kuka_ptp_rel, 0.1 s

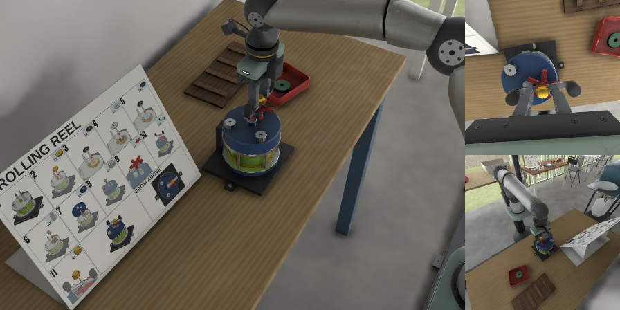R joints 30 37 35 72 -21 77 -172, 630 -97 181, 0 0 -100, -8 -100 0, 33. Torso joints 433. Camera 195 784 1056, 34 -59 -74, -87 -50 1

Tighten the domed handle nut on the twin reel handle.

PTP_REL {A1 0.00, A2 0.02, A3 0.03, A4 -0.08, A5 -0.04, A6 0.07, A7 -0.17}
